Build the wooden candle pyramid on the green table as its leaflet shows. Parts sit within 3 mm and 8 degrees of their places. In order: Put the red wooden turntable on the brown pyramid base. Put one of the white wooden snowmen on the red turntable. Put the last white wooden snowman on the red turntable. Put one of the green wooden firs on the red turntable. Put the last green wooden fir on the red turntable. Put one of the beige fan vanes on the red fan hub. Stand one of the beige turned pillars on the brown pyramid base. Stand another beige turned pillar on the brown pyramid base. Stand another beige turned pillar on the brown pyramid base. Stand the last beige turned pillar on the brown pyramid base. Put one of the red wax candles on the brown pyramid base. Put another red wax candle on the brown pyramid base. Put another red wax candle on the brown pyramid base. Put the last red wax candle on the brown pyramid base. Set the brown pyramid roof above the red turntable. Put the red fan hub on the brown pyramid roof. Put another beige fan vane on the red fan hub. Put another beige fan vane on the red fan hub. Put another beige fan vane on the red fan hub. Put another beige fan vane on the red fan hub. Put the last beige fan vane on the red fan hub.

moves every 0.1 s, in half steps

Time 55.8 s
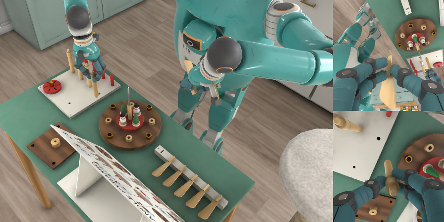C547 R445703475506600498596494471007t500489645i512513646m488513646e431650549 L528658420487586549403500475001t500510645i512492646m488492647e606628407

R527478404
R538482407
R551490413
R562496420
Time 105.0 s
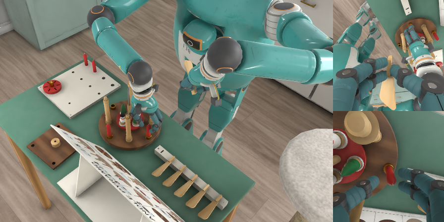C547 R494722438509600497589491456028t500477646i512522647m488522647e454663504 L528657420487586549403500475001t500510645i512492646m488492647e606627407

R496448501
R498430501
R500412500
R500398500e498440494
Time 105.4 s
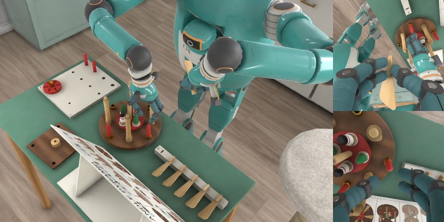C547 R493707438509600497589491456028t500477646i512522647m488522647e453656504 L528657420487586549403500475001t500510645i512492646m488492647e606627407

R497398505e497438499
R485414530500498500500
R472440562500496500500
R463468584500496500500
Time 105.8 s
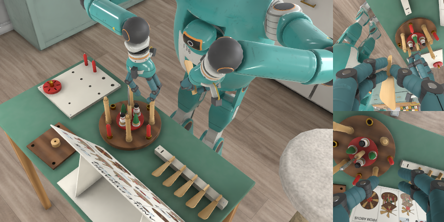C547 R491688444509600497590491457028t500477646i512522647m488522647e448646508 L528657419487586549403500475001t500510645i512492646m488492647e606627407

R456488595500496500500
R453500598502494499500
R451508599503494501500
R450512597501494502500
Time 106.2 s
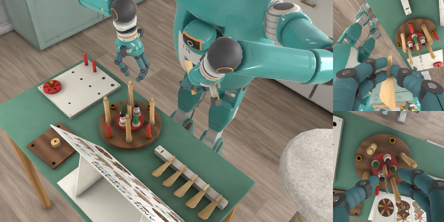C547 R481687466508600497591491461028t500477646i512522647m488522647e437647527 L528658420487586549403500475001t500510645i512492646m488492647e606627407

R448516596e464498607
R445520593502496499500
R443524589502494499500
R441528587500494500500
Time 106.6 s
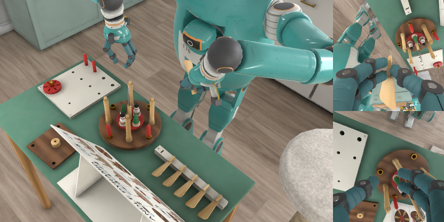C547 R469692486508600497593492464028t500477646i512522647m488522647e430647552 L528657420487586549403500475001t500510645i512492646m488492647e606627407

R438530584501496502500
R435532583501496502500
R434536581500494500500
R435540577500494500500
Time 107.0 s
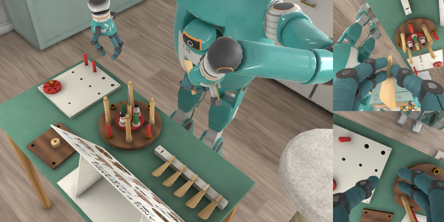C547 R456699504507600497594492468028t500477646i512522647m488522647e432644577 L528657420487586549403500475001t500510645i512492646m488492647e606627407

R434544575501496502500
R435552570501496502500
R438560567501496502500
R445568556500496500500
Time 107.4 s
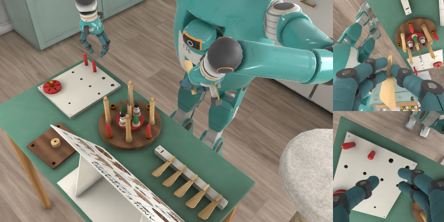C547 R442710520507600498595493471028t500477646i512522647m488522647e438638594 L528657420487586549403500475001t500510645i512492646m488492647e606627407

R458574544
R475570525501498502500
R492554509e494512494
R500530500e496508493
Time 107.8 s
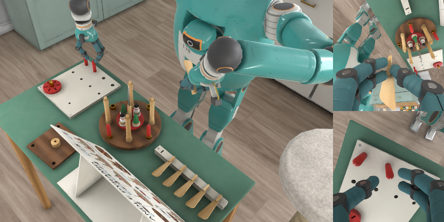C547 R436723526507600498596493472028t500477646i512522647m488522647e439640596 L528657420487586549403500475001t500510645i512492646m488492647e606627407

hold
hold
hold
hold
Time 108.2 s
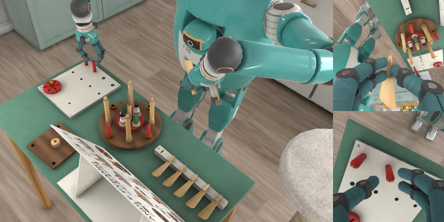C547 R436725526506600498596493472028t500477646i512522647m488522647e439640596 L528658420487586549403500475001t500510645i512492646m488492647e606627407

hold
hold
R499498498
hold
hold
